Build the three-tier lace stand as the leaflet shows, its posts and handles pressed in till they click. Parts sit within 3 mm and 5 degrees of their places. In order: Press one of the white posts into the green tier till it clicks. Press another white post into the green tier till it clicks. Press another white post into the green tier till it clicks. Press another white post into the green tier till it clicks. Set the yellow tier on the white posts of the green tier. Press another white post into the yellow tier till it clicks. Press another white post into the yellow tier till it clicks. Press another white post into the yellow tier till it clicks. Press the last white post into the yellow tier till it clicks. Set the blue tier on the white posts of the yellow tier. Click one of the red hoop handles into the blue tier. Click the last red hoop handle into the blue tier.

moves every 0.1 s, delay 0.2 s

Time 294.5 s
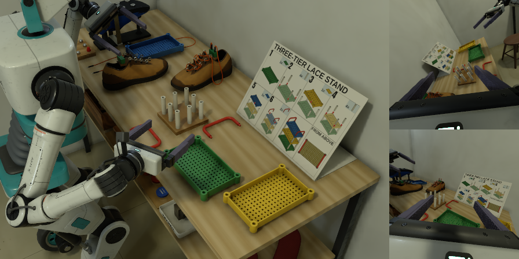C540 R483690477548516586588499452128e388719429 L444680589578531446437540433128e361727616

hold
L496491499
L491477498
L486464497
L483455497
L482452496e515459539
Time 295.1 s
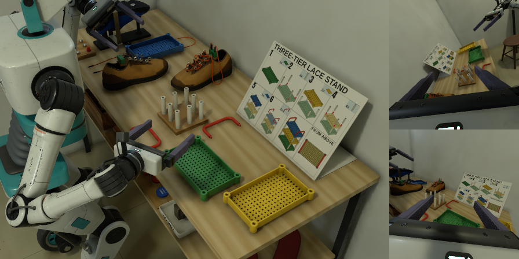C540 R483690477548516586588499452128e388719429 L441671588578532446438540433128e366721623

L482451496e508453540
L481452496e506450536
L482452496e498448534
L485458496e496454526
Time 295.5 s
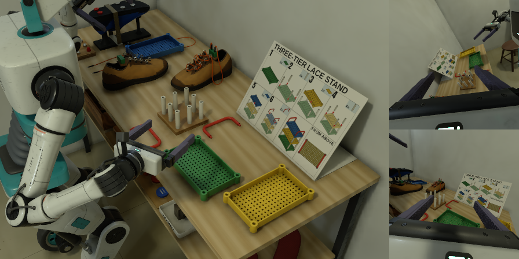C540 R483690477548516586588499452128e388719429 L434652587578532446438540433128e370707636

L488468497e496465516
L493481499e494479509
L497492500e495492504
hold
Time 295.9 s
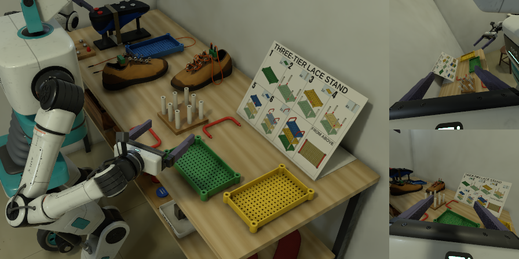C540 R483690476548516586588499452128e388719429 L427636586578532446437540433128e368684648

hold
B500500499
B500500492
B500500480
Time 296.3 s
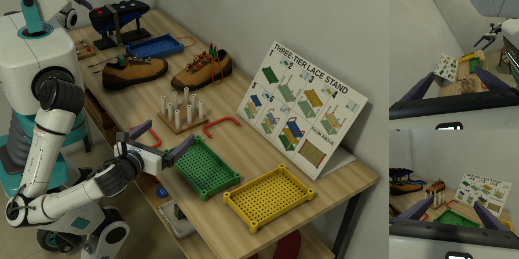C540 R483690476548516586588499452128e388719429 L427635586578532446437540433128e368684649

B500500466
R500500499 L501500499 B500500454
B500500444
R500500499 B500500436
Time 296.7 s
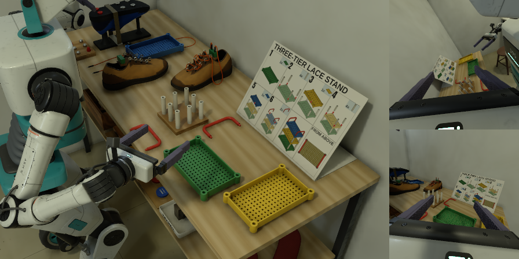C540 R478690466556516581583499444128e379719428 L433635580572532439431540439128e380684648

B500500430
B500500427
B500500426
B500500428
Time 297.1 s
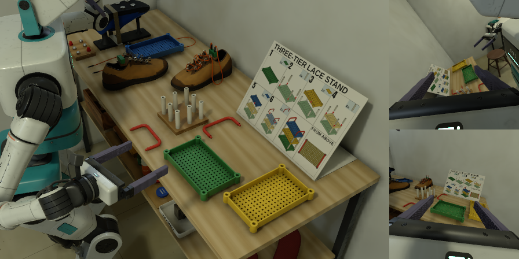C540 R467690447569516570571499430128e365719428 L443635567560532427421540453128e400684645

B500500432
L500500500 B500500439
B500500448
B500500460
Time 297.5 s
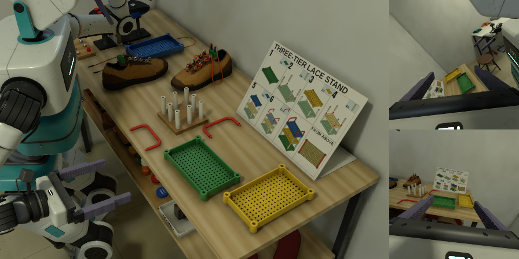C540 R447690426584516552553499415128e341719432 L453635549541532414413540473128e432684633

B500500472
R500500501 L500500501 B500500485
R501500501
L500500501
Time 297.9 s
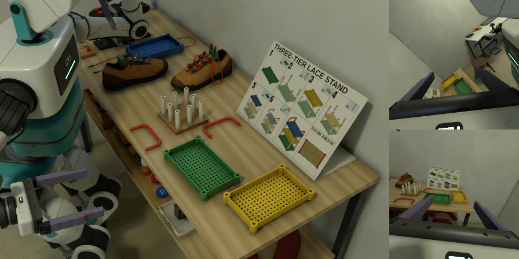C540 R438690420588516544544499410128e333719435 L455635541533532411410540481128e443684627

hold
hold
hold
L502485499501499501460e489474522
L504469497501498503460e480449537
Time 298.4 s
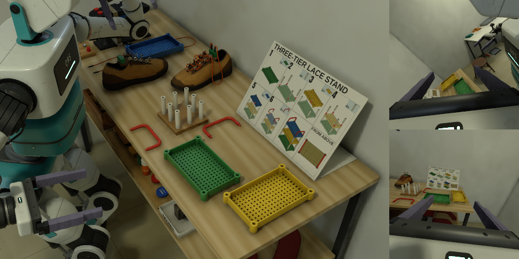C540 R439690420588516544545499411128e334719435 L455635541533532411410540481128e442684627

L504459497500497503460e476437534
Re500502500 L506456497500497503460e478438522
L507455498500497504460e480441513
L507458499500496505460e481445506
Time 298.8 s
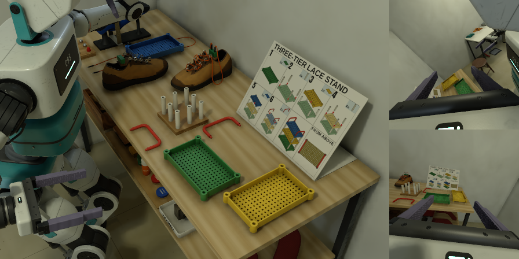C540 R439690420588516544545499410128e334719435 L457622540535535413410537479088e434659640

L507465501500495505460e479452503
L510483506501493508475e473464506
L513505513502491510500e469479511
L512527517501492509500e472502516
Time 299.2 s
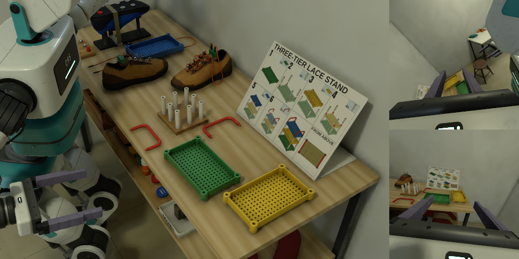C540 R439690420588516544545499410128e334719435 L460606540537539416408530474038e425638642

L510544518501494507500
L508551517501496505500
L506552515501496504500
L504551515501496504500
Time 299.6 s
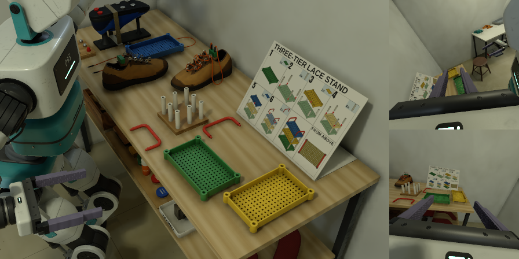C540 R439690420588516544545499411128e334719435 L465619547540546421408519464038e414644649

L504551515502497504500
L505551515502497505500
L506551515501497505500
L506550516501497504500
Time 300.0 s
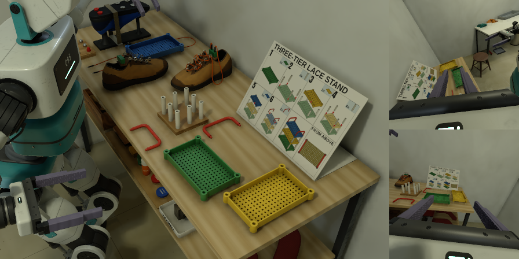C540 R439690420588516544545499411128e334719435 L467642554542549424410514460038e402654654

L505550517502496504500
L506550517502496505500
L507549517501496505500
L508549518501496505500e483506501
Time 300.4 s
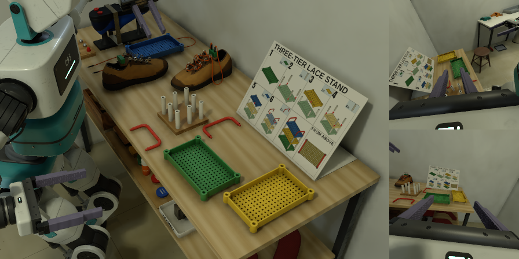C540 R439690420588516544545499411128e334719435 L469662560542553426411509456038e392659656

L509549519502496505500e488505501
L513548519502497504500e494502501
L514547518501497503500e499500500
L511549514501497503500e501500501
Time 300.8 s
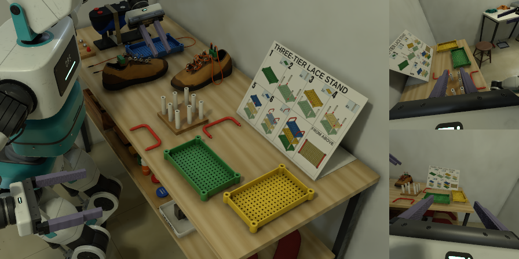C540 R439690420588516544545499411128e334720435 L473683567542557429413503451038e384661656

L507550510e503500501
L503551505e506500500
L501549502e508501500
L500539501e509501500
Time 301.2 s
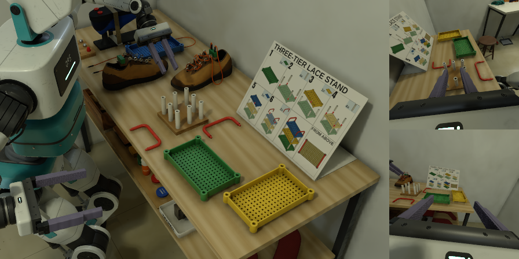C540 R439690420588516544545499411128e334720435 L478708574542559431415500448038e384661656

L499527500e508501500
L500514500e505501500
Le502501500
hold
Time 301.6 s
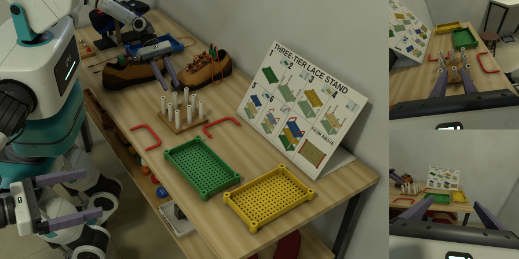C540 R439690420588516544545499411128e334720435 L478723574542559431415500448038e387662656

hold
hold
L501502499
L505510492
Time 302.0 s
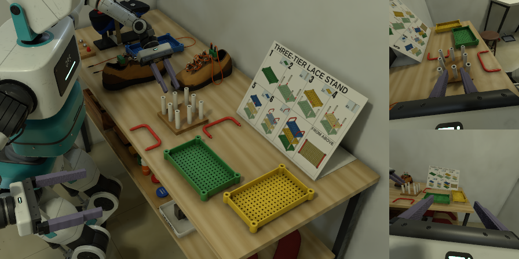C540 R439690420588516544545499411128e334720435 L478723574542559431415500448038e387662656

L509518485500500501500
L510519483
L508515487
L504508493e512500499
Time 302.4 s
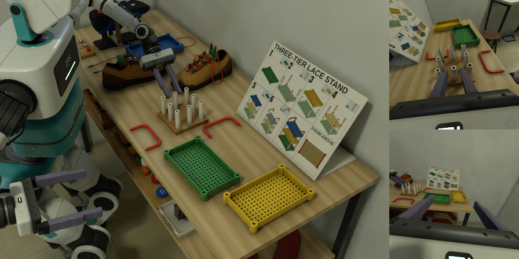C540 R439690420588516544545499411128e334720435 L481729569542560431415500448038e392663656

hold
hold
L500500501501500500462
hold
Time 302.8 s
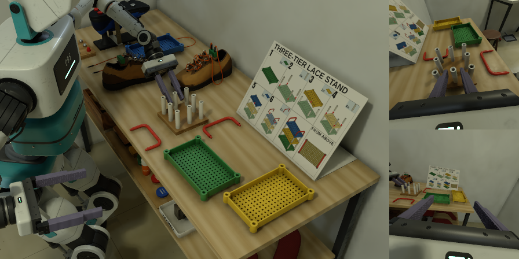C540 R439690420588516544545499411128e334719435 L482732567542560431415500448038e398664655

hold
hold
hold
hold
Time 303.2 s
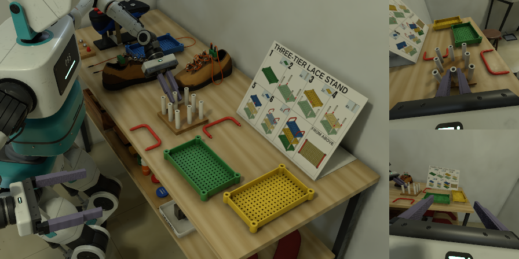C540 R439690420588516544545499411128e334719435 L482732567542560432415500448016e398664655

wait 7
Le498503499
hold
hold
hold
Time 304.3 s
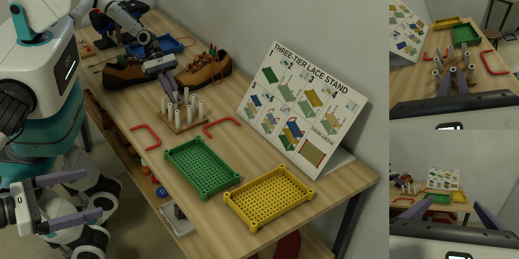C540 R439690420588516544545499411128e334720435 L482732567542560432415500448016e398665655

Le501500499
Le501500499
Le500501499
Le500501499
Le500501499
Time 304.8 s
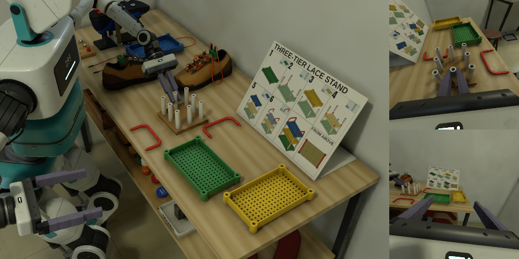C540 R439690420588516544545499411128e334720435 L482732567542560432415500448016e398664655

Le500500499
L500497500e499499500
L500488500e497497500
L503477498e497496500
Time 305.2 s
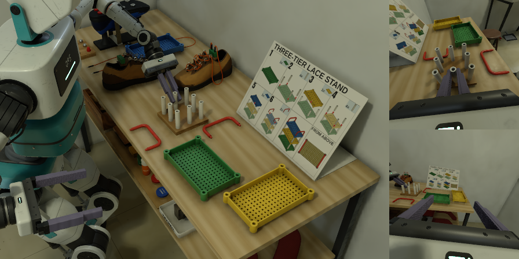C540 R439690420588516544545499411128e334720435 L482732567542560432415500448016e398664655

L509466493e503498499
Re500501500 L516461486e509518497
L523462478e522536493
L532459468e539549485
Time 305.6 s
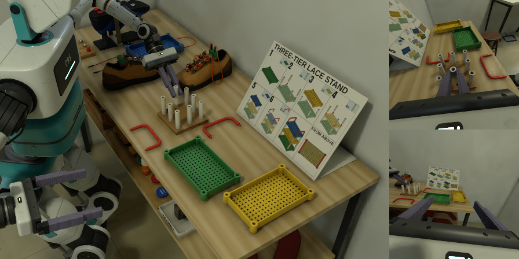C540 R439690420588516544545499410128e334720435 L485720565542560432415500448016e399664655

L542455459
L542462457
L526480466
L515489472e528518479
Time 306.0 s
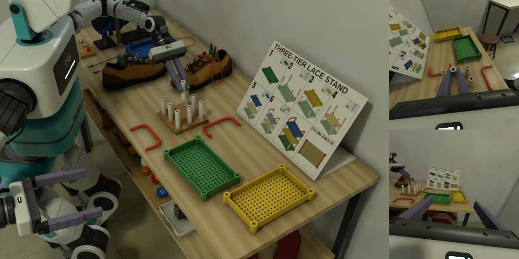C540 R439690420588516544545499410128e334719435 L496707551540561432414499449016e418682646

L513491473499500498500e527540465
L515493467e530559443
L518495459500499500500e534554428
L518495452e532536426
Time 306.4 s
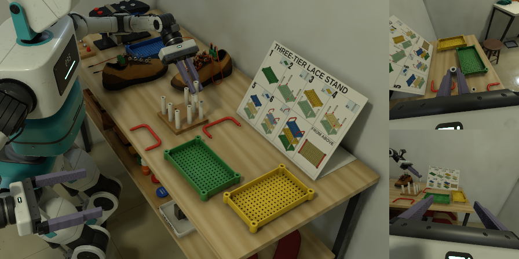C540 R439690420588516544545499410128e334719435 L503703538542560431414500448016e431699630

R501500501 L500503503
L501501503500500500500
hold
hold
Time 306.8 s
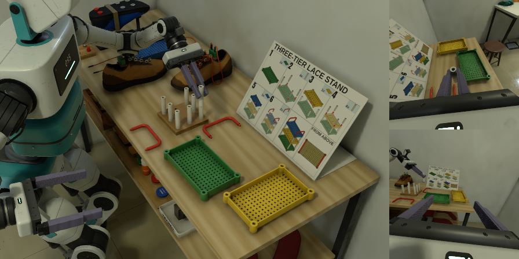C540 R439690420588516544545499410128e334719435 L506702533542560432415500447016e433702624

hold
L500499500
R500498501 L500498500
R500492500e500492500 L500492500e500493499
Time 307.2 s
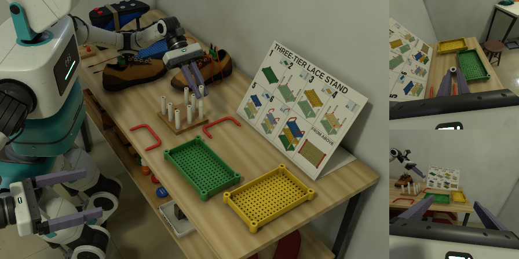C540 R439690420588516544545499411128e334719435 L506702533542560432415500447016e433702624

R500485500e500483501 L500484500e500484499
R499479500e500478500 L500478500e501478500
R500476500e500478498 L500476500e502477500
R500476500e500478497 L500476500e502478500
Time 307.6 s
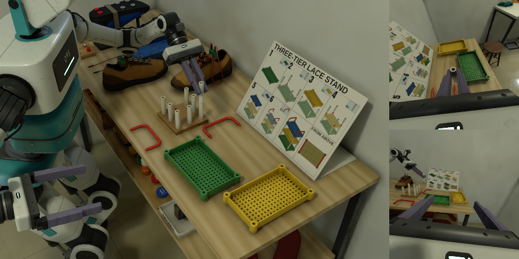C540 R439684420588516544545499411128e334713435 L506696533542560432415500448016e434696624

R500480500e500480500 L500480500e500480500
R500487500e500483505 L500487500e497483501
Le497492501
hold
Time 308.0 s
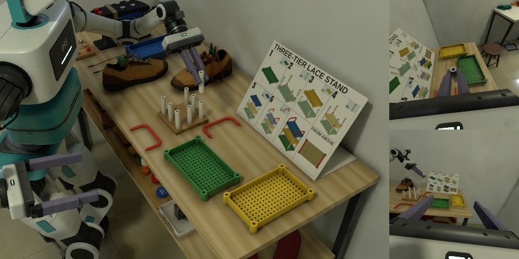C540 R439675420588517544545499411128e334706434 L506688533542560432415500448016e434689624

hold
hold
hold
L503503484500503500500
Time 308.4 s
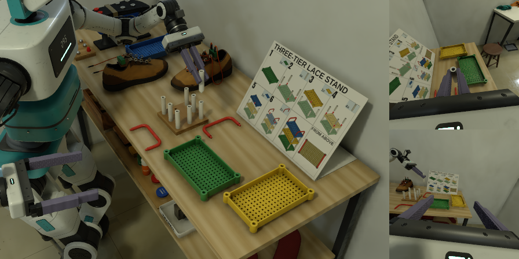C540 R439675420588516544545499411128e334704435 L506687533542560432415500448016e433687624

L506506466500506500500
L506510454500508500500
L502513449500509500500
L499514447500510500500
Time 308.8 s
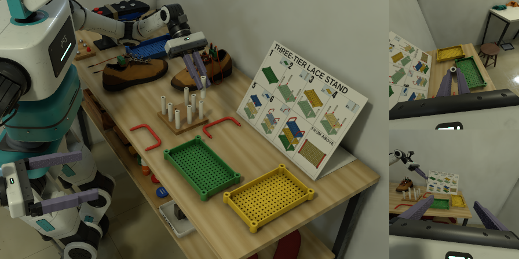C540 R439675420588516544545499410128e334704435 L508690521536561429411500455016e440689615

L497515446500510500500
L495516447500509499500
L495517448499509499500
L495517448499509500500
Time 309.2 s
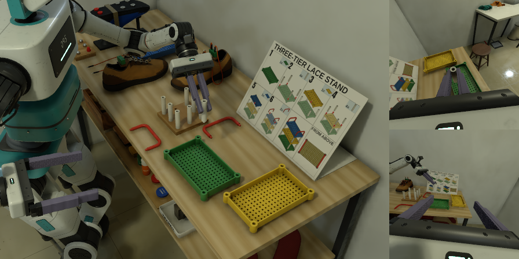C540 R439675420588516544545499410128e334704435 L507697497525561425405500469016e446691598

L496519448500509500500e509496462
L498521449500510500500
L500523451500510500500
L501528455500509500500
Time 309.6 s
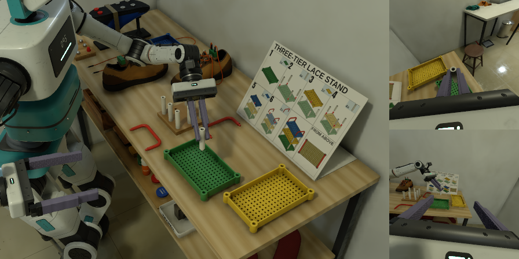C540 R439675420588516544545499410128e334704435 L505705474513560421401500483016e450689581

L503530460500507499500
L503530474500505499500
L502526488
L501516497499500500500
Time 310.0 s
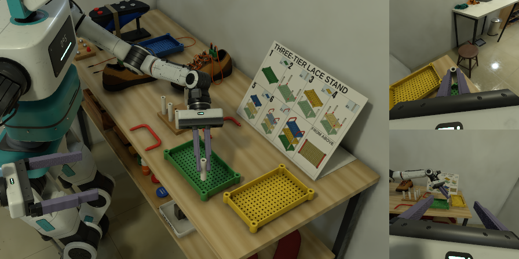C540 R439675420588516544545499410128e334704435 L505718457504561421400500496016e450687564

hold
hold
hold
hold
